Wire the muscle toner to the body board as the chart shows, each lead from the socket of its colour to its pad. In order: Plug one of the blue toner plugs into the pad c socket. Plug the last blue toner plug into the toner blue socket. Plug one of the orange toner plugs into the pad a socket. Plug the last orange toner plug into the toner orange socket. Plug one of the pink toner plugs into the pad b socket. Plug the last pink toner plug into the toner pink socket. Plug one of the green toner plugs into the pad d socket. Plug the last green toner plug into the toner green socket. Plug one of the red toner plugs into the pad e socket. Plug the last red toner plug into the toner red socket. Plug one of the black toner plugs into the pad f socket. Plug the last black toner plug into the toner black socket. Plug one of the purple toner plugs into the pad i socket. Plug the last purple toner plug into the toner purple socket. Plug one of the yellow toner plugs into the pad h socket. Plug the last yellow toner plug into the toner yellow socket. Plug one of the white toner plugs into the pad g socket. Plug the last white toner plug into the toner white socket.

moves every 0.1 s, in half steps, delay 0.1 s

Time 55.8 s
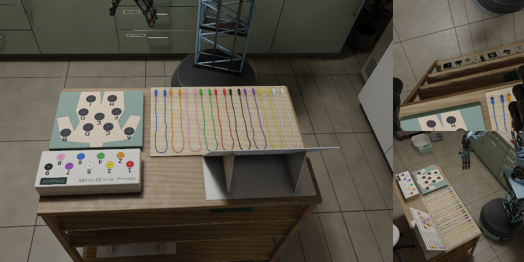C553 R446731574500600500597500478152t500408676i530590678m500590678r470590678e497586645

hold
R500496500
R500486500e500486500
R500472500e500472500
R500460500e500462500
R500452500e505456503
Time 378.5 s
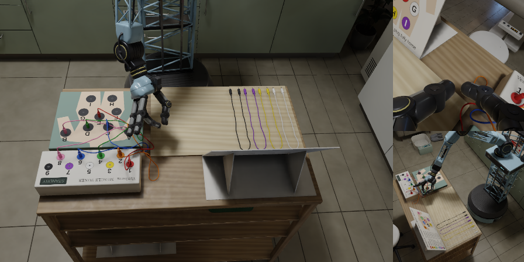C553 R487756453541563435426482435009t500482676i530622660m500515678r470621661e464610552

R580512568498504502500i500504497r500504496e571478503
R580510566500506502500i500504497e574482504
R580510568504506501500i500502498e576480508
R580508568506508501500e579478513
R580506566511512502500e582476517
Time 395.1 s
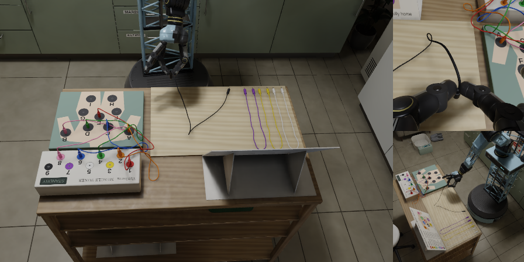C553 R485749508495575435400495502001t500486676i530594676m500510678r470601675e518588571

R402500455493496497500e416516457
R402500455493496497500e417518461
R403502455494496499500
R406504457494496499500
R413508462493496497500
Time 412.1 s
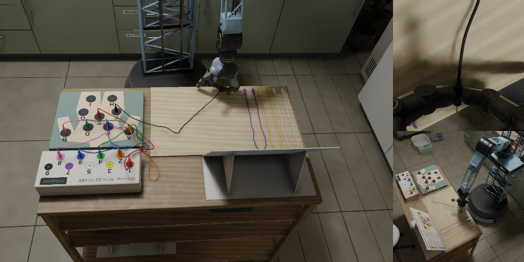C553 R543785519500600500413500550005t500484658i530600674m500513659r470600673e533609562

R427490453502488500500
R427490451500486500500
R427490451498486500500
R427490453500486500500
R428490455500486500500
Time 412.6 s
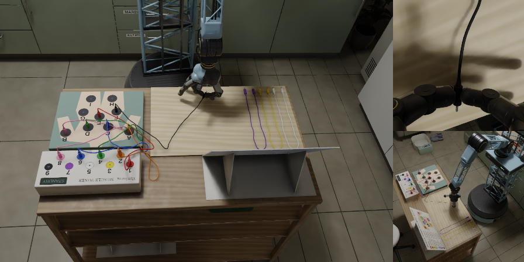C553 R523782506500600500408500538005t500484658i530600674m500513659r470600673e517609555

R427492453500486500500
R427490453500488500500
R427490453500488500500e432504483
R427490453498486500500e430506483
R426492453500486500500e437508486
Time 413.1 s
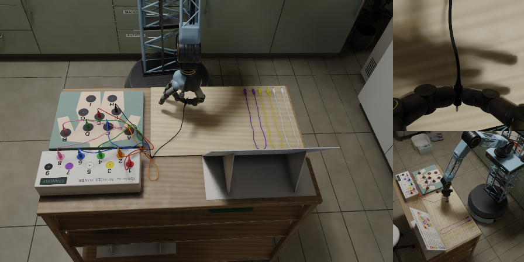C553 R504780495500600500404500527005t500484658i530600674m500513659r470600673e503610551

R429492453500486498500e441512487
R430492455500486498500e443512489
R431492465500486500500e448510490
R440496477498486500500e452506494
R454502501498486500500e460500501
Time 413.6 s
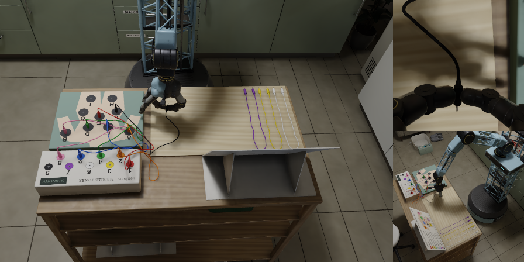C553 R485778484500600500401500513005t500484658i530600674m500513659r470600673e487613548

R464508528500486500500
R476514555500486500500
R485518571500486500500
R491522581500488500500
R493522582500490500500
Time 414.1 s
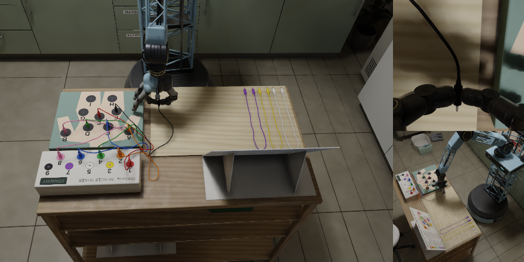C553 R478782498500600500400500499005t500484658i530600674m500513659r470600673e478610550

R493520582500492500500
R493516580500494500500
R493514578
R495518582
R493520582504502497500
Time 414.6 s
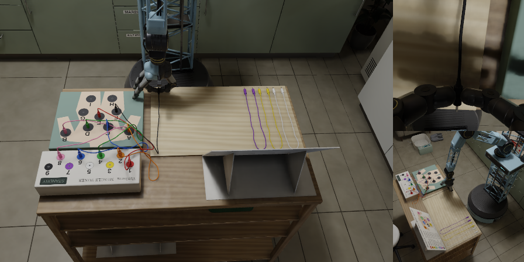C553 R476786519499600498400499493005t500484658i530606671m500513659r470601673e479606552

R493522582
R495526580501504496500
R496532574497506492500i500492505
R494532552489506492500i500495503m500495498
R496530535483504495500e465528485
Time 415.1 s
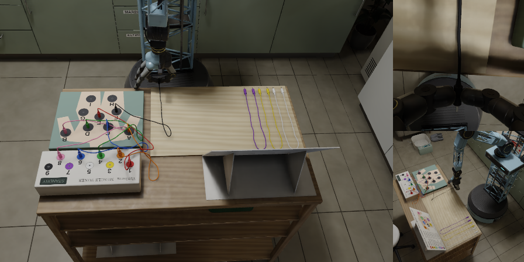C553 R475792538500600493400499493005t500484658i530601673m500513659r470601673e476608551

R500536522475502496500e476542478
R500542514469500495500e473560472
R499548508466500493500
R499546504465500494500
R501536506467498495500
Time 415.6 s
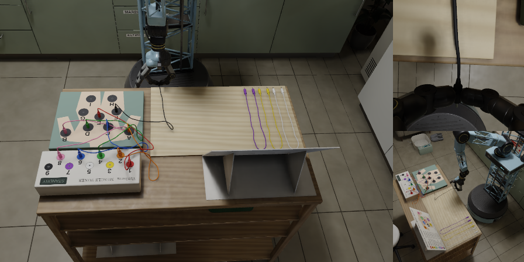C553 R474802541501595468400499494004t500484658i530603673m500512659r470601673e473620545

R501530504473498496500
R499522504481500497500
R501514504488500498500
R502506502492500499500
hold
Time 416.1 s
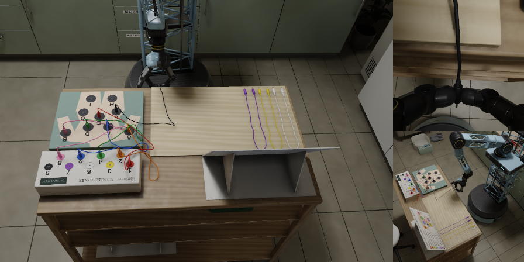C553 R475807541503587451400500494004t500484658i530600674m500512660r470601673e467637540

hold
hold
Rm500496499
Rt500497504i500504498m500503504r500503498
Rt500473519i500512493m500530520r500512493
Rt500443522i500519487m500551522r500516490
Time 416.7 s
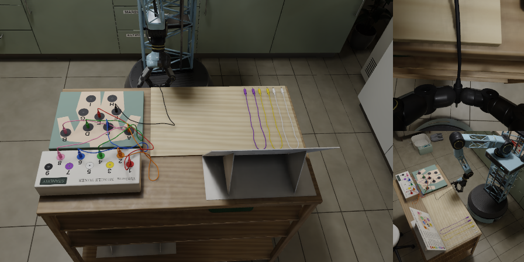C553 R475808541503587450400500494004t500484658i530601674m500512660r470601673e467638540

Rt500432514i500520486m500567513r500516489
Rr500514490
Rt500468496i500508494m500527497r500510492
Rt500485496m500515497
hold
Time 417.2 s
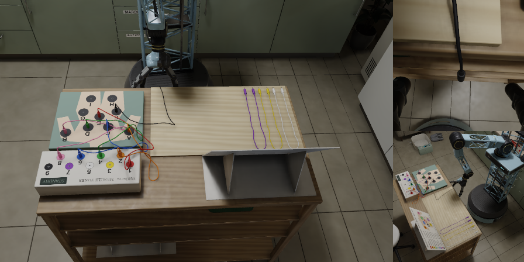C553 R475808541503587450400500494148t500412678i530625657m500584680r470623658e467638540

Rt500496498
Rt500498499i500502498
Ri500502498
Rt500501500m500498500
Rt500505500m500494500
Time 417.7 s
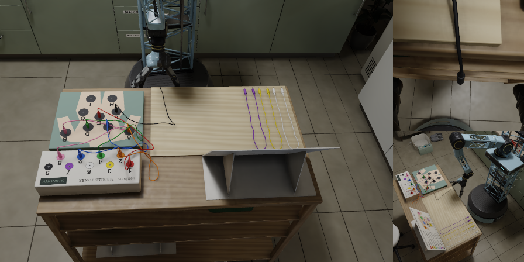C553 R475808541503587450400500494152t500407676i530623659m500591678r470625657e467638540

Rt500509500i500502498m500491499
Rt500510500m500490500
R500498498t500511499m500490499
R500496498502502500500t500509500m500490500
Rt500508500m500489500
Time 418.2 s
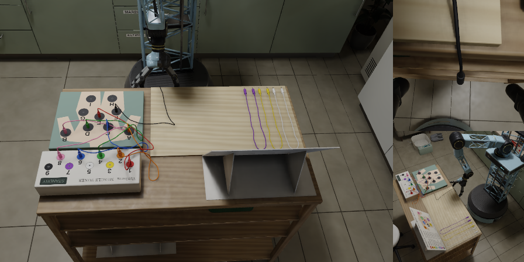C553 R475807541503587450400500494136t500419676i530622659m500578679r470625657e467638540

R500498500502502500500t500506500m500489500
R502498500500502502500t500506500m500489500
R502496500500502502500t500507500m500489500
R502496500502502500500t500508500m500489500
R500496500502504500500t500508500m500488500
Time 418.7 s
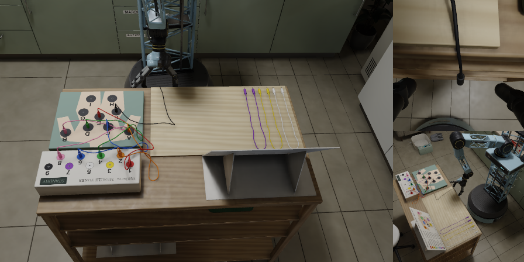C553 R475807541501587451400499496110t500429676i530622659m500562678r470625657e468636540

R500496500t500508500m500488500
R502496500500502502500t500509500m500488500
Rt500509500m500489500
R500498498502502502500t500509500m500489500
R500496498t500509500m500488500
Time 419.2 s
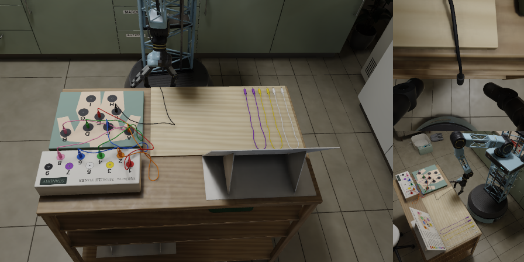C553 R475806541500588452400499498079t500441676i530622659m500543678r470625657e470634540

R502496500500502500500t500509500m500488500
R500496500500502500500t500509500m500488500
R500496500502502502500t500510500m500488500
R500496500502502502500t500511500m500489500
Rt500512500m500494500
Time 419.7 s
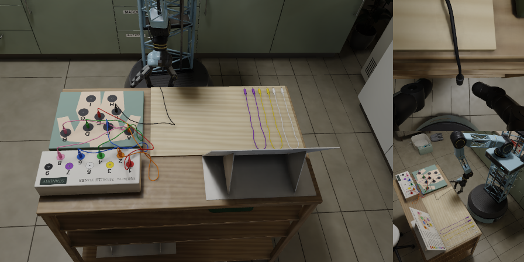C553 R475805541498588453400498500049t500453677i530622659m500526678r470625657e471633541

R500498498500502500500t500512499m500496499
R500496498500504500500t500513499
R502496500502504502500t500513500m500499500
R502496500t500512500
Rt500504499i500502498m500492498r500498501
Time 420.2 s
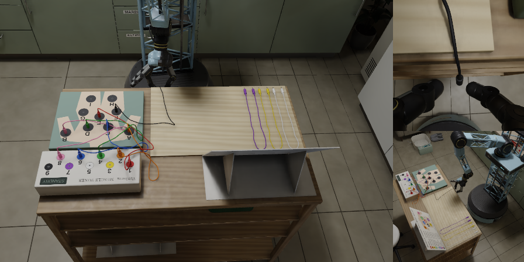C553 R475804541496589454400497503027t500470676i530622659m500521678r470625657e473631541

R500496498500502500500t500501500i500503497m500499500r500501500
Rt500503500m500501500
R500496500502502502500t500505499i500502498m500497499r500500501
R500496500502502502500t500511497i500499501m500487495r500495505
R500496498t500502500i500503497m500502501r500500501
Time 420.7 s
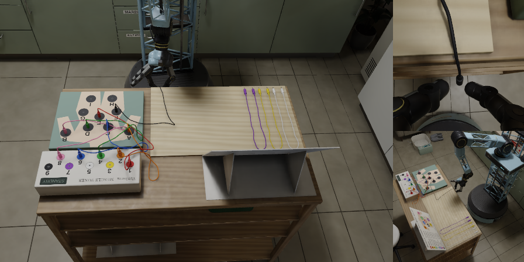C553 R475803540495589455400497504020t500476676i530621660m500519678r470625656e473630541

R500496500500502500500i500505496m500506502
R500496500502504500500
R502498500502504502500
R502498498
R500496498
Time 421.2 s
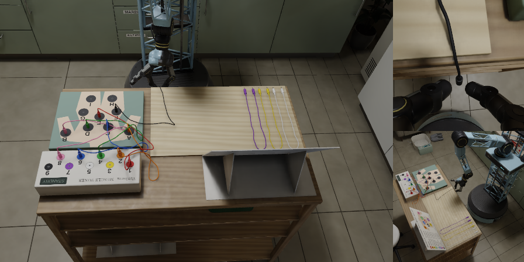C553 R475802540494590456400496507018t500478676i530624657m500520678r470623658e475628542

R500496500500502500500
R500496500502504500500
hold
R500496498500502502500
R500496498500502502500
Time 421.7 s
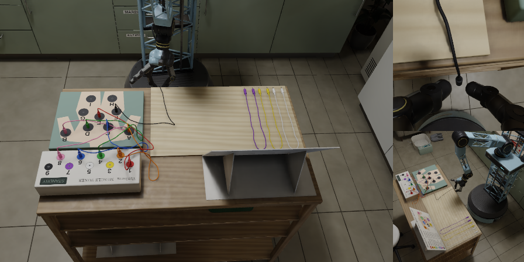C553 R475801540492590457400496509019t500478676i530625657m500520678r470623658e476627542

hold
R502498500
R500498500
hold
hold
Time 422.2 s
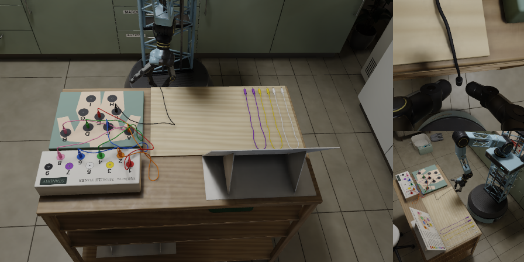C553 R476801540491590457401495510019t500478676i530625657m500520678r470623658e477626542

R500502498496500501500
R499504496490498502500
R497508494482496503500e510540486
R495510493476494504500e511556482
R499512492478494504500e505556483
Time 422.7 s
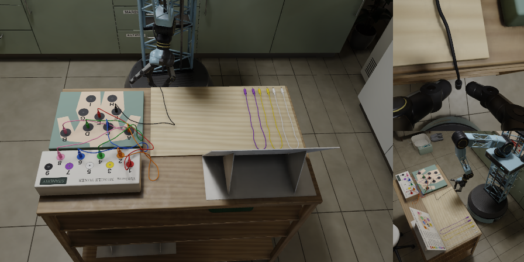C553 R475801539491587451401494508019t500478676i530625657m500520678r470623658e478630541

R499512492484498503500e504548487
R499510494e499526492
R499508494496500501500
hold
R500502500
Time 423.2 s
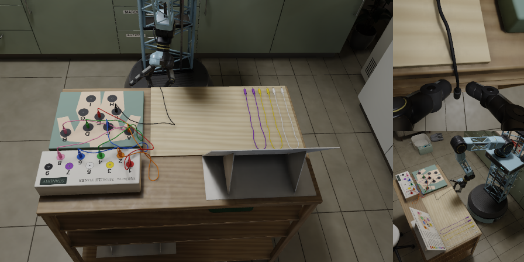C553 R475804536490580441400493507019t500478676i530625657m500520678r470623658e478640538

hold
Rt500503500m500497500
Rt500505500m500495500
hold
Rt500505500m500495500
Rt500505500m500495500
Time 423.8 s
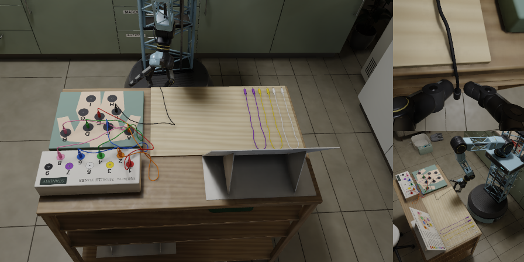C553 R475804536490580441400493507012t500481676i530625657m500517678r470623658e478640538

Rm500495500
Rt500505500m500495500
Rt500501500m500499499
Rt500503499i500497502m500495498r500500499
Rt500506498i500493506m500489496r500496504
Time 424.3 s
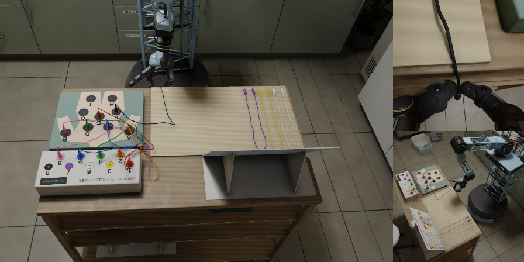C553 R475804536490580441400493507003t500486676i530625657m500513679r470623658e478640538

Ri500493506m500489496r500492507
Ri500492506r500491507
Rt500506497i500492506r500492506
Rt500507497i500492506m500490496r500493505
Ri500492505r500494504
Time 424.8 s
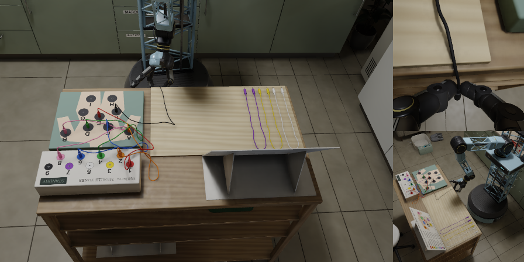C553 R475804536490580441400493507001t500486676i530614665m500511678r470612667e478640538

R500496500i500492505m500489496r500495503
R500488500i500492505r500495503
R500478502t500507497i500492505m500488495r500496503
R500466502t500508497i500492505r500495503
R500452502i500493504r500497501
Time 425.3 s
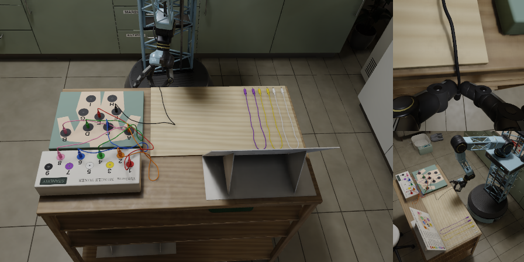C553 R475801537490580441400493507001t500486676i530604672m500511678r470606672e478635539

R499440504r500501499
R496428503r500499500e503418530
R494418499r500496502e502404538
R491414493e498396547
R487412484
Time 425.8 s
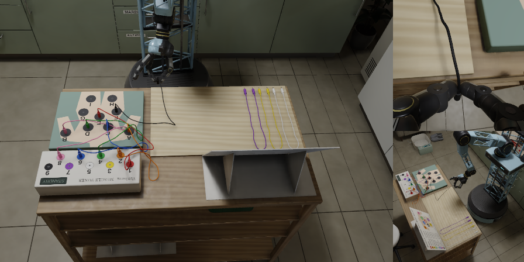C553 R474782537490580441400493507001t500487676i530598675m500511678r470601674e478612548

R482410477i500499500r500497501
R477408469
R474410464
R471412458i500498501r500497501
R466418451
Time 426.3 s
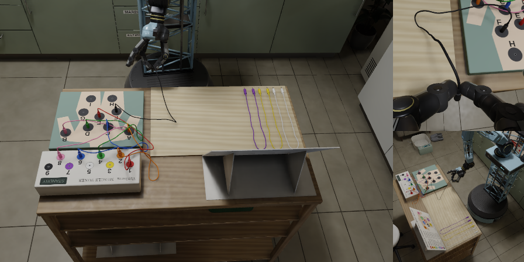C553 R469760530490580441400493507001t500487676i530597675m500511678r470597675e475589564

R463428445
R457440438
R455454432498502500500
R450468427496502499500e478492516
R447480422496502499500e471506499
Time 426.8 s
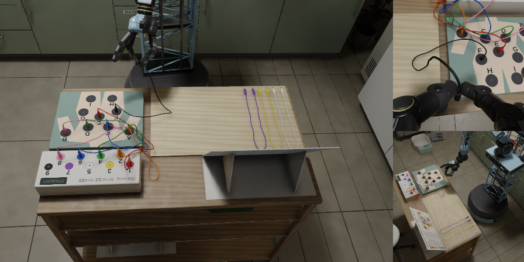C553 R458741515490580440401493507001t500487676i530595676m500511678r470595676e470574581

R444490418496504499500
R442496416494504499500
R439500415
R439500413496504501500
R439500413494504499500
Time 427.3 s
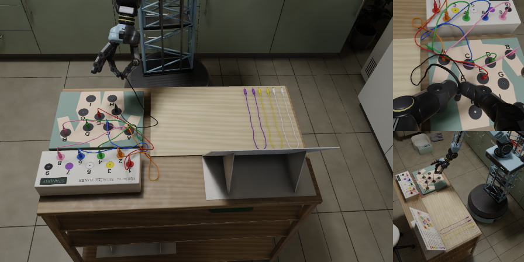C553 R440739490489577438401494510001t500487676i530595676m500511678r470594676e458580577

R441500414494504499500
R439500415494504499500
R441500414494504499500
R439500415494502501500
R439500415494502501500
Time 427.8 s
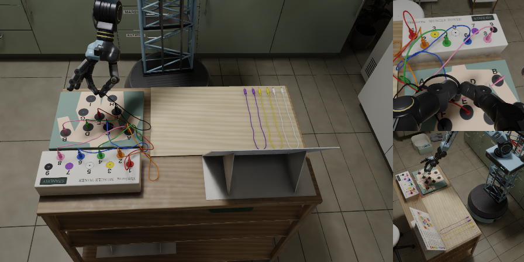C553 R425739468487575435401496514001t500487676i530595676m500511678r470594676e448588572

R441500414494504499500
R441500412494504499500
R441500412494504499500
R441502414494504499500
R442502416494504499500
